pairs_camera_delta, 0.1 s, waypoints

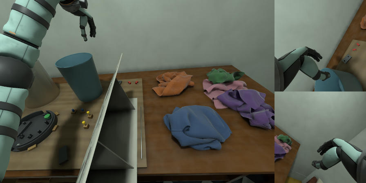R 617 -39 78, 20 34 92, 18 -93 30, 30, tips 13 18 104, 18 61 105, 3 61 105. L -210 -241 468, -9 74 67, -19 65 -74, 48, tips 12 -10 104, 18 -70 105, 4 -70 105. Base. Camera 1237, -8 -76 -64

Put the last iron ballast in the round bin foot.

R: position x=-4 y=-3 z=+0 rotation rx=+0.1 ry=+0.2 rz=-0.2 grip=+1 thumb thumb_x=+0 thumb_y=+0 thumb_z=+0 index index_x=+0 index_y=-1 index_z=+0 middle middle_x=+0 middle_y=-1 middle_z=+0 | L: position x=-4 y=+0 z=+3 rotation rx=+0.0 ry=+0.5 rz=+0.1 thumb thumb_x=+0 thumb_y=+0 thumb_z=+0 index index_x=+0 index_y=+1 index_z=+0 middle middle_x=+0 middle_y=+0 middle_z=+0 | base forward=-6 left=-17 turn_left=-0.7
